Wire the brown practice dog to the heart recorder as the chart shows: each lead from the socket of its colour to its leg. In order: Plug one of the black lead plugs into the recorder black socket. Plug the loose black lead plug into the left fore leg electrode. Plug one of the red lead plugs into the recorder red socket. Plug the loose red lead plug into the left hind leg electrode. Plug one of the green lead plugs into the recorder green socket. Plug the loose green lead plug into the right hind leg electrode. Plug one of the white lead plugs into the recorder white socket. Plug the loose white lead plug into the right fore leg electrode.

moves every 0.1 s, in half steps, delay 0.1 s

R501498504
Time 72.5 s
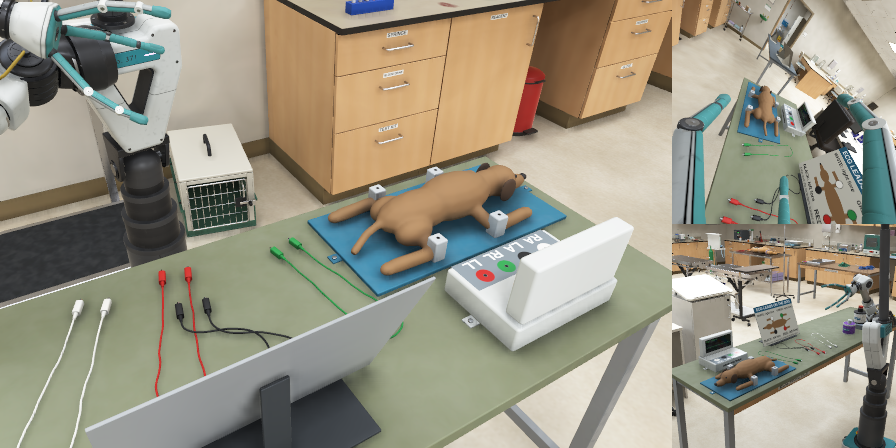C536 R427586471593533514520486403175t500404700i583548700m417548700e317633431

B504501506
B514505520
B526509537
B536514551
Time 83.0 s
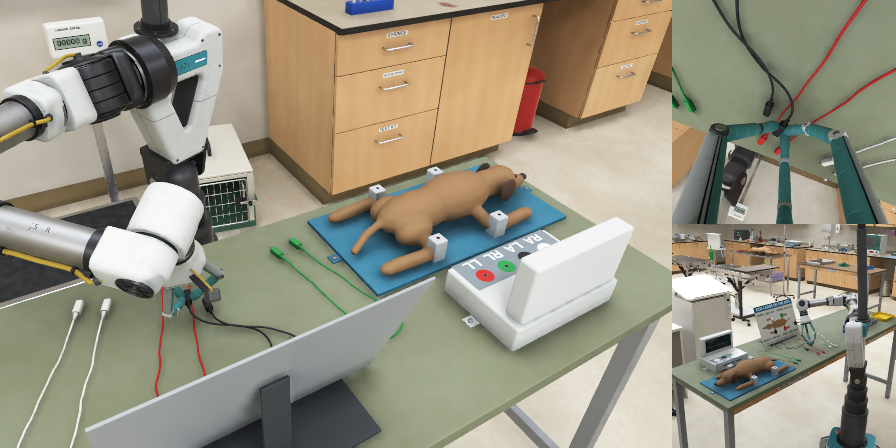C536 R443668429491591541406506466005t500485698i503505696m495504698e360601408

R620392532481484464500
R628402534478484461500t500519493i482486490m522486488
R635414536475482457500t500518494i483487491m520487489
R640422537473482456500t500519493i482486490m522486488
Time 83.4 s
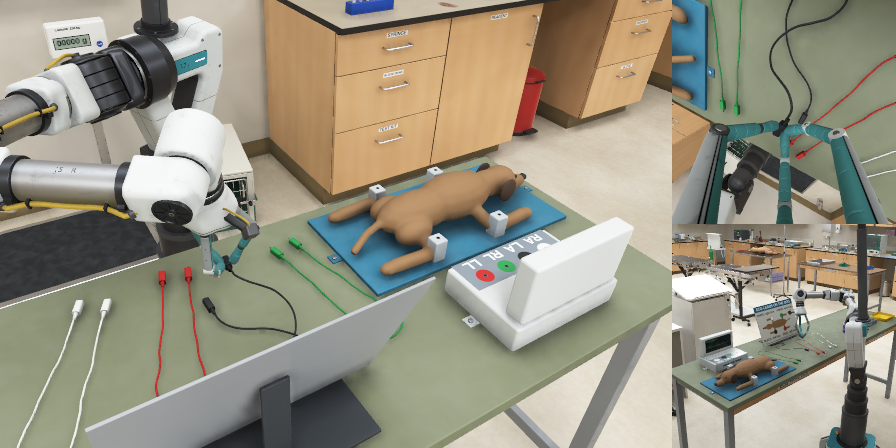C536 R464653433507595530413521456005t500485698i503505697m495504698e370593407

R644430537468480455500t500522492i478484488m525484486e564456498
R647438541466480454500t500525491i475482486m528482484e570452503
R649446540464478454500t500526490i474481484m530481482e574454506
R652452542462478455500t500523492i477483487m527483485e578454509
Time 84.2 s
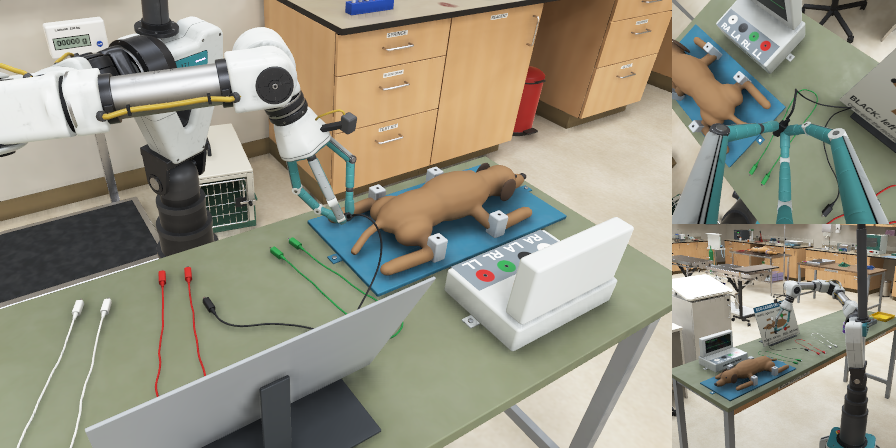C536 R511637442546589501438533428005t500485698i502505696m495504698e397577410

R658484542452484464500
R658488542451486466500e622460546
R660496541451486468500e626464555
R660502541452488470500
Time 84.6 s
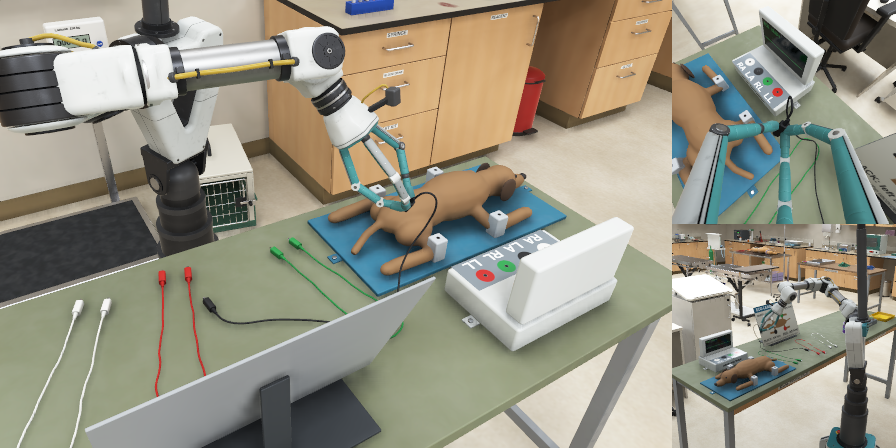C536 R537634447563576484451523416005t500485698i502505696m495504698e417571417

R661510539452490472500
R661518539455492475500
R661528537458494477500
R656538536461496480500
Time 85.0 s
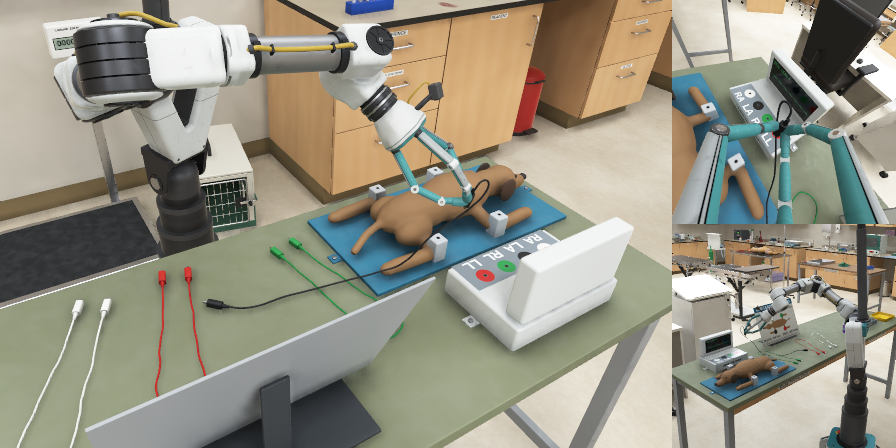C536 R567635453575559470459506409005t500485698i502505696m496504698e440570430

R644556531468498484500e628548588
R627572528478498490500
R593582519488500493500
R560584512
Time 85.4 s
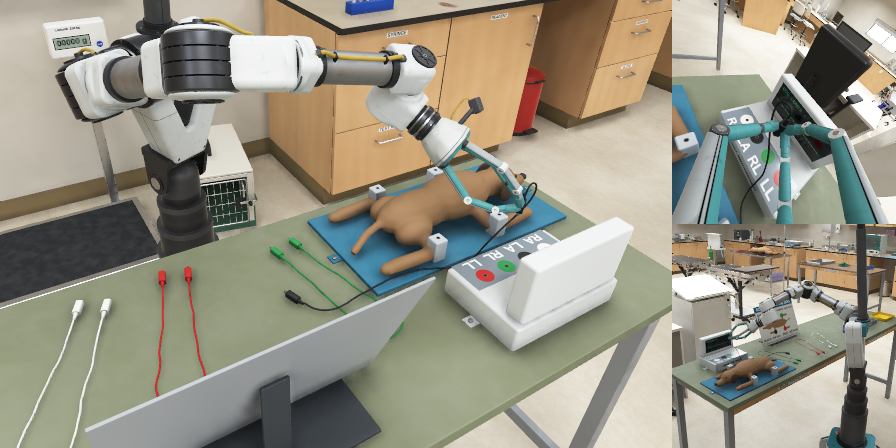C536 R587643458579550464460496408005t500485698i502505696m496504698e458578443

R530562504
Rt500519494i482486491m521486489
Rt500517494i484487491m520487489
R499502502
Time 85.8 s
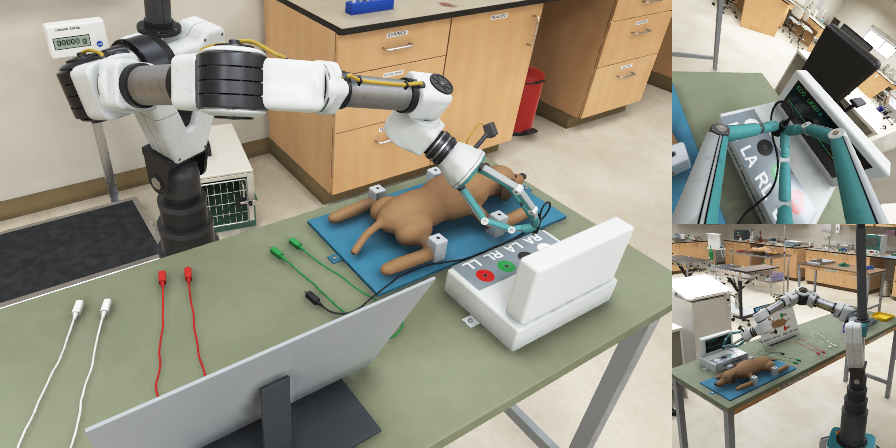C536 R593653458579548463460495409005t500485698i503505697m495504698e462583445

hold
hold
hold
R498516501498500499500
R498534499494498495500
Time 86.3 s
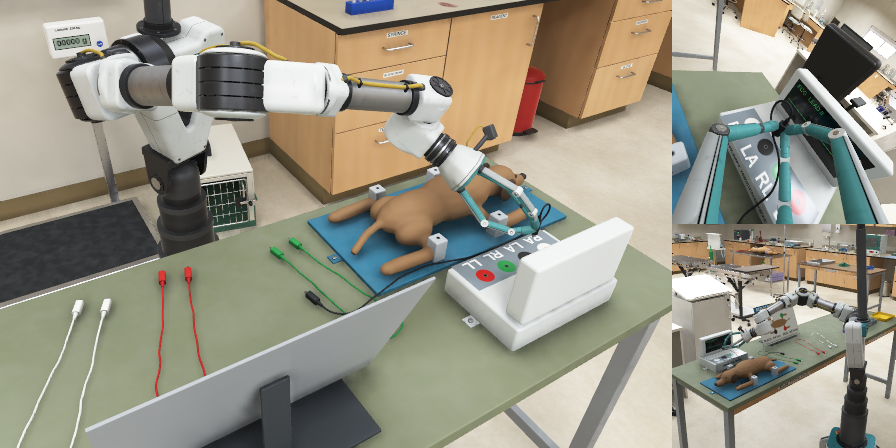C536 R593653458579548463460495409005t500485698i503505697m495504698e462584445

R496550499494498493500
R496552499494498493500
R496544501494500495500
R498534501t500518494
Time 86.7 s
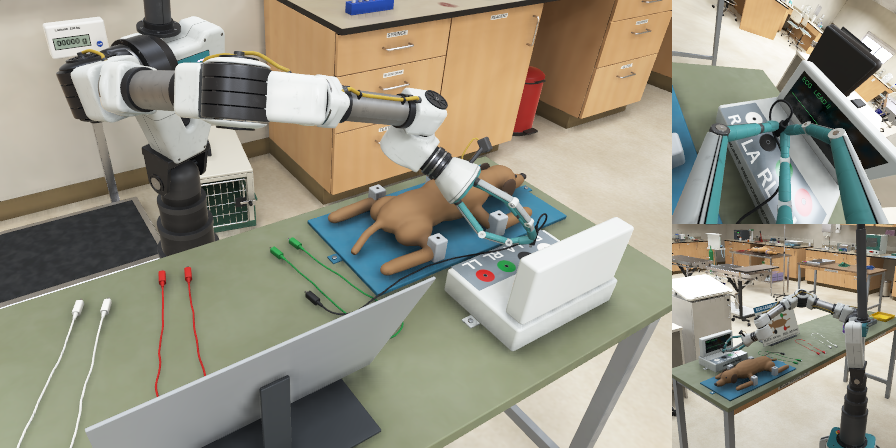C536 R592660458581544462460494408005t500485698i503505697m495504698e464588445

R499526502498500499500
R499522502
R499520502
R499520502
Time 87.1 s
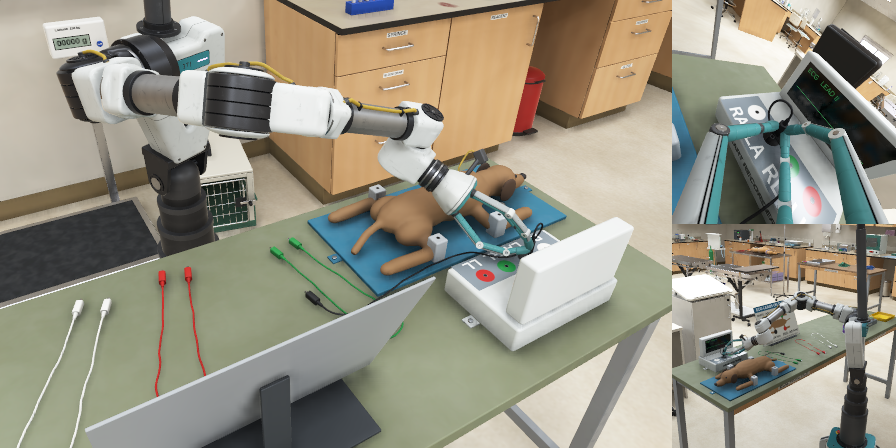C536 R592665457582543462460493408005t500485698i503505697m495504698e465591445

R498516501t500520493i482486490m522486488
R500514500t500523492i478484488m525484486
Rt500525490i475482485m528482484
Rt500526490i473481484m529481483
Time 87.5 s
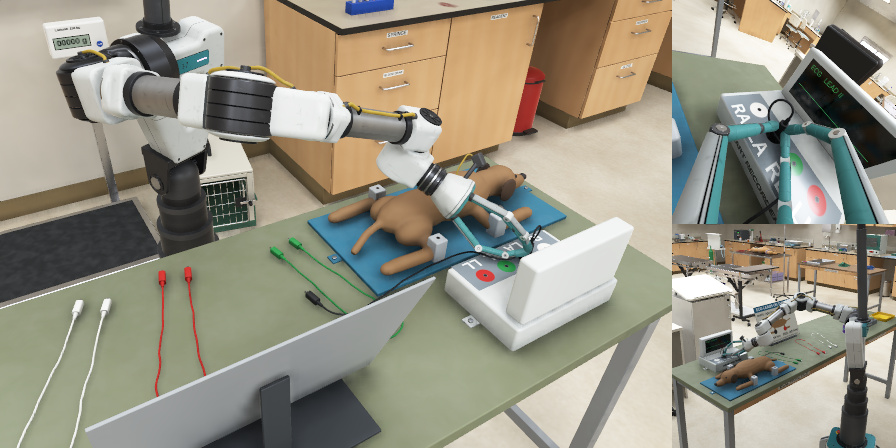C536 R592666458582543462461493408005t500485698i503505697m496504697e465592445

hold
hold
R501508498t500534485i464476476m538475474
R503510497t500536483i461475474m540474472
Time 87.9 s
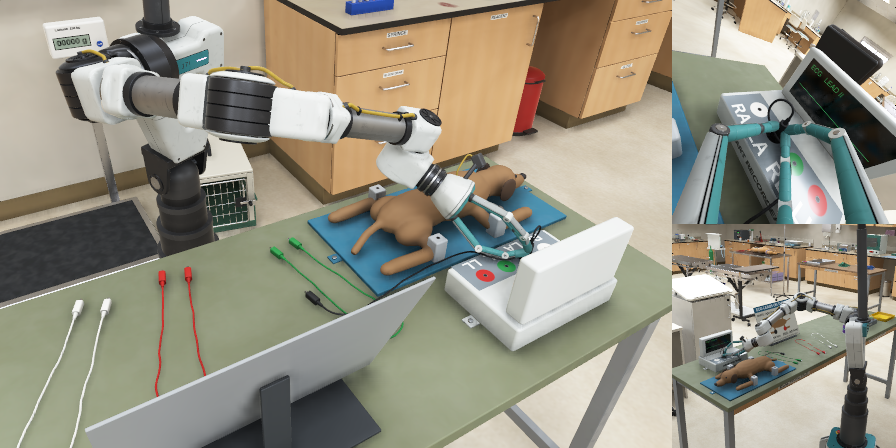C536 R592666458582543462461493408005t500486697i503505697m497505697e465592445

R503516495t500537483i461474473m541474471
R501520498e506510505
R501524498t500535484e506510505
R501526498
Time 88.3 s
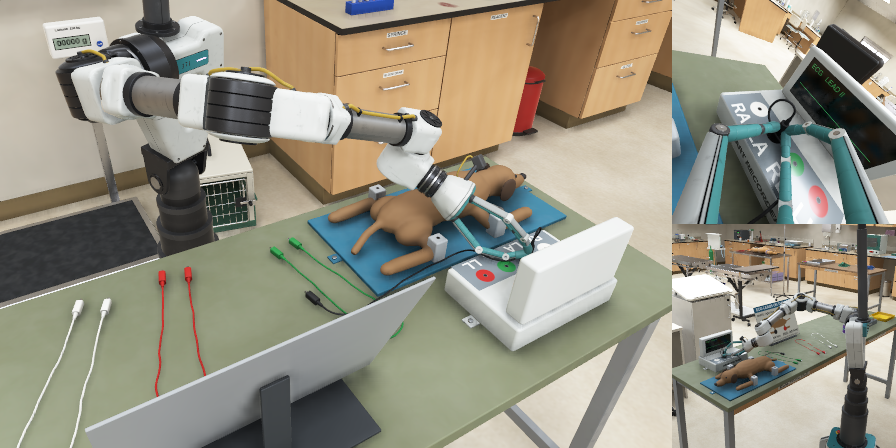C536 R592667458582543462461493408004t500487697i503506697m497505697e465593446

R501526496
hold
hold
hold
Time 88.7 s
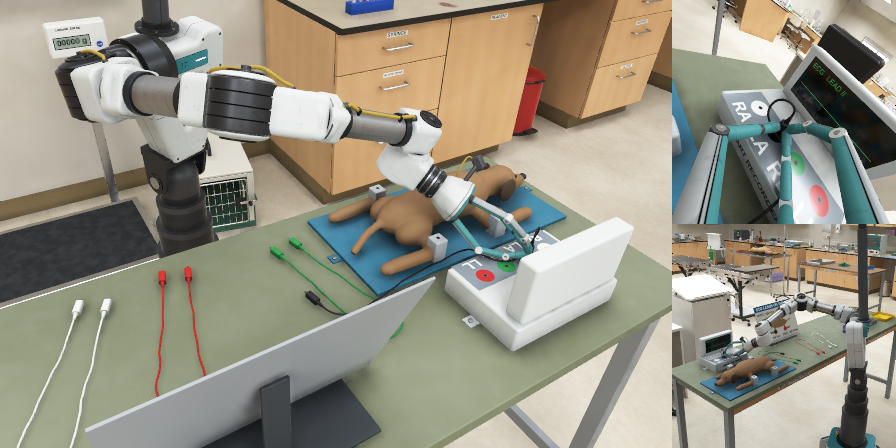C536 R592667458582543462461493408004t500488696i506506698m500505697e465593446

Rt500532486i461474474m535475474
Rt500526491i465477479m529478480
R503522495t500523492i469479481m525480483
R504530493t500516495i477484487m516485489
R505538488t500503501i495494496m497496498
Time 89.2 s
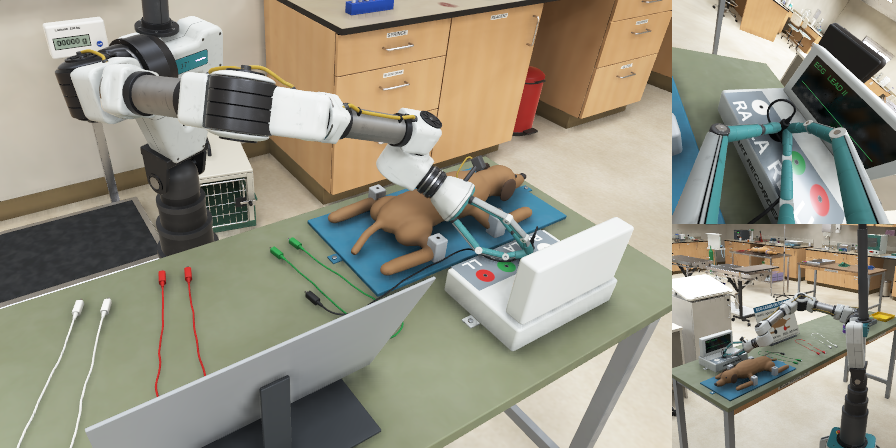C536 R592668458582543462461493408005t500488696i507507699m501506697e465593446

R507540488t500493503i507502500m484504502
R505534488t500492504i507503501m479506504
R494508493t500494503m473508506
R477478500t500495502m467511508
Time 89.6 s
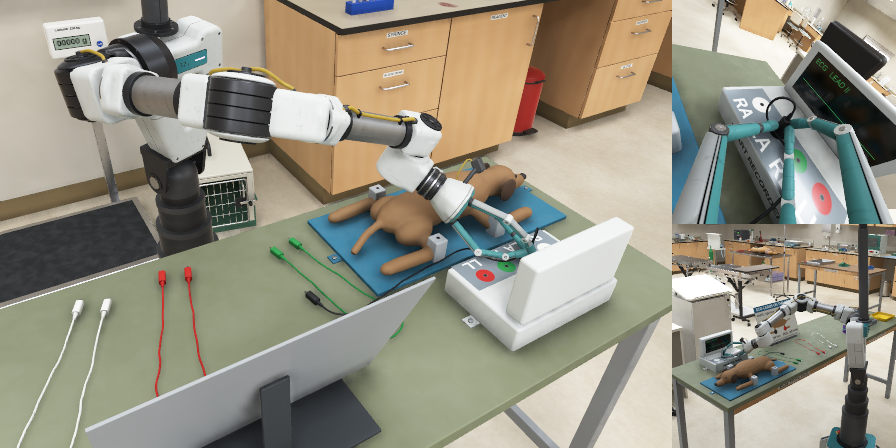C536 R592669457581544461461492408018t500482699i517509700m508505693e466593446

R453442503t500493501i502502500m460514508
R428406504504500499500t500494500m457514507e442422457
R406384498517500508500t500498500m465508504e417406443
R390376488530502518500t500502499m490500500e393400433
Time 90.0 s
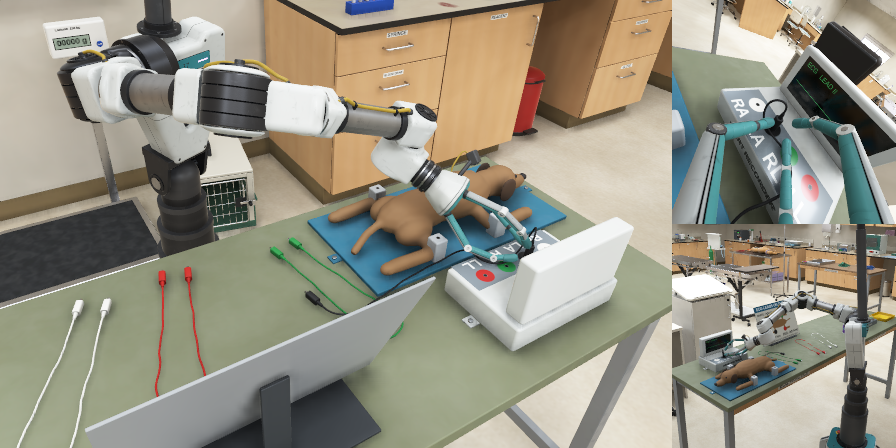C536 R585661457581545462460493408043t500475700i519511700m468518701e458583440

R375386480544504529500m512494499
R368400476550506537500m518493498
R367416474556506542500m515495499
R368432476556508544500
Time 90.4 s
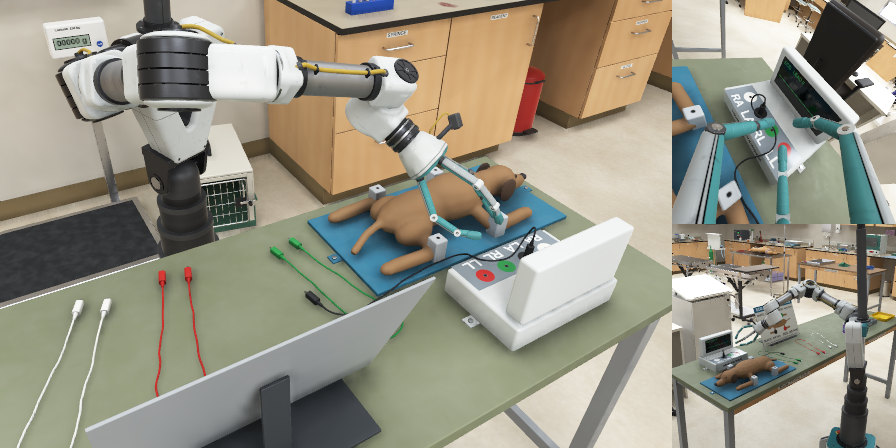C536 R565645453571564471457507410035t500477699i519511700m476513700e439572428

R371448473557510546500
R375460472556510548500
R377474471552512551500
R379486470551514554500
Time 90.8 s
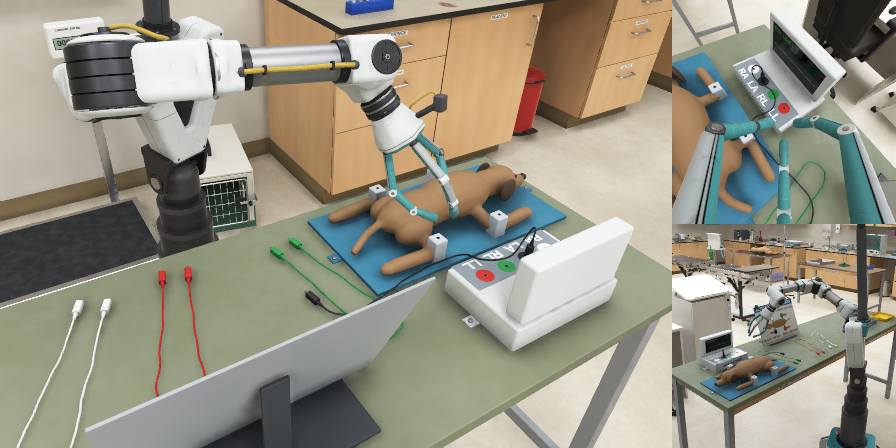C536 R544639449551585490449521417032t500477699i519511700m480511700e425574419

R379498470547516555500
R381510470545516556500
R380524468541518557500e482534480
R383538469540518559500e484536482
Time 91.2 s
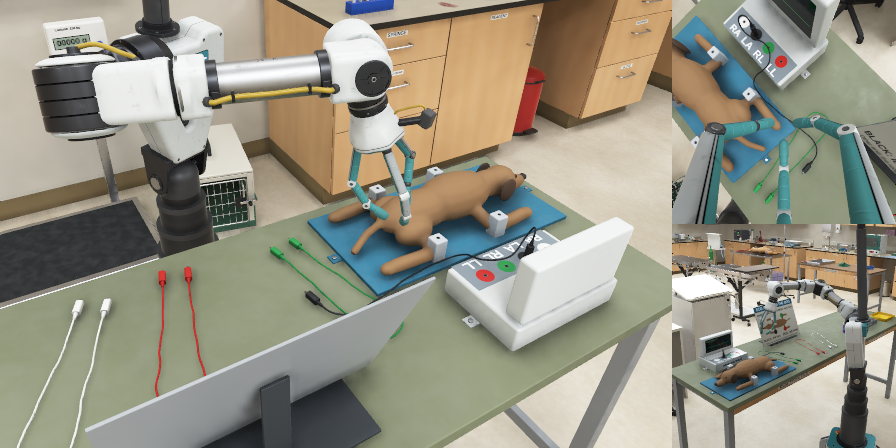C536 R520641444520597513433523429032t500477699i519511700m480511700e419578415

R385562469537518562500e493544481
R390582472534518561500e501554483
R405604473529516558500e513564486
R425616480523514552500
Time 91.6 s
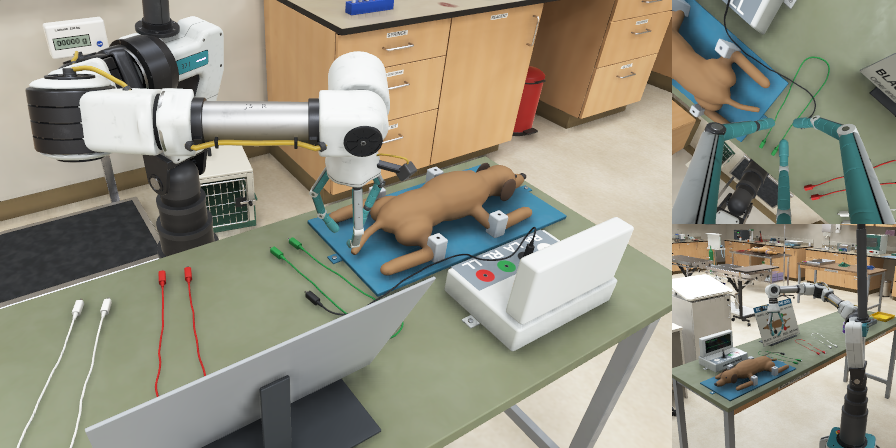C536 R501652440490595531421511440032t500477699i519511700m480511700e418586412

R451616487516510539500
R471602494510506526500
R485568498
R492536502
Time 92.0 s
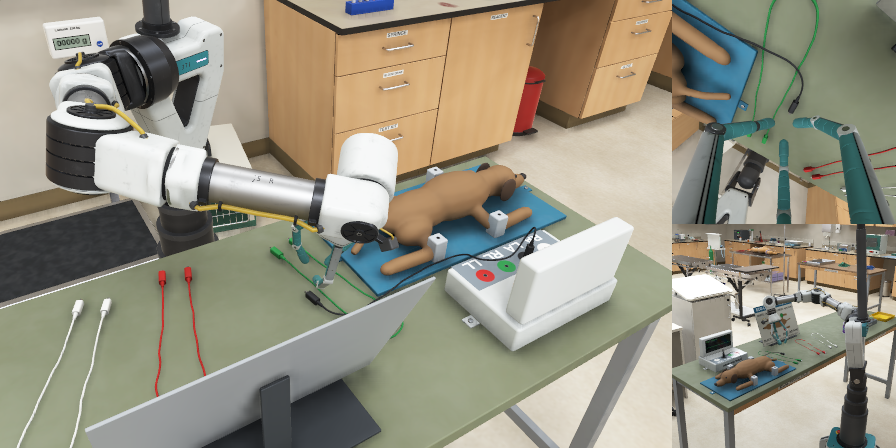C536 R493668438475589538417501444032t500477699i519511700m480511700e422595411

R497514503501500502500
hold
hold
hold
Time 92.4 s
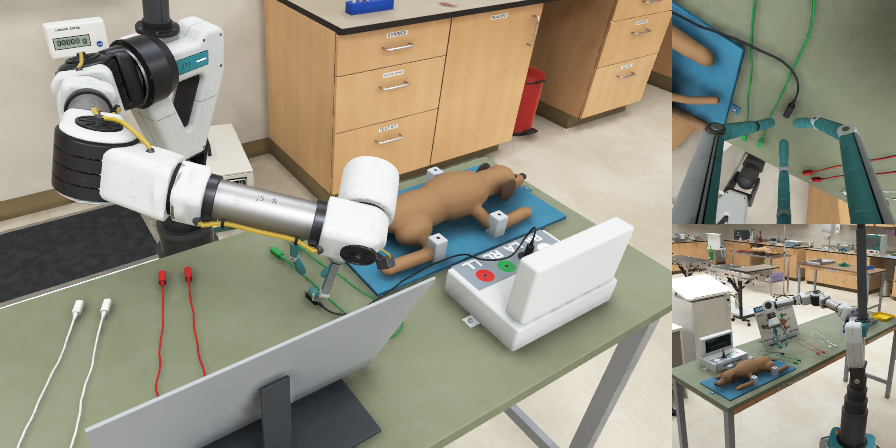C536 R493671438474588539417500444032t500477699i519511700m480511700e422596411

R498526501500486500500
R498552499500474500500
R499566498498474501500
R500560500
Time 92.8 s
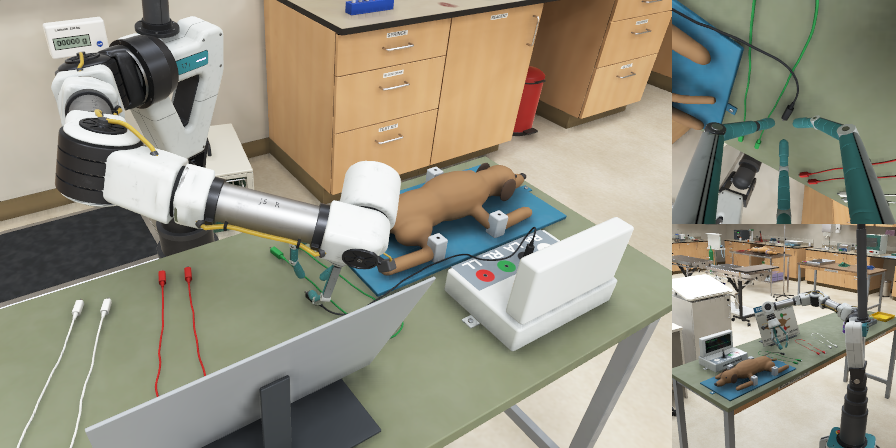C536 R492677438470588536423500436032t500477699i519511700m480511700e425599412

R498544501
R499530502
R499518502i503500501
hold
